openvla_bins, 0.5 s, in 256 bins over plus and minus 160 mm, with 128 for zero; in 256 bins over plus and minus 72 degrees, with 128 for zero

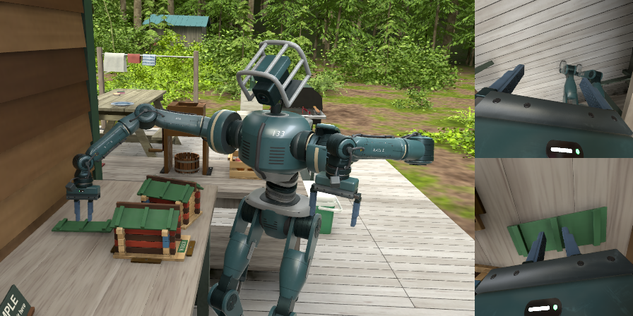R -573 223 1522, -3 99 12, -100 -2 -6, 33. L 273 167 1166, -4 96 29, -86 -18 48, 110. Base. Camera 722, 4 -96 -29

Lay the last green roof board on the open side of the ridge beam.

125 141 141 128 130 129 76 128 128 128 128 128 128 255 128 128 128
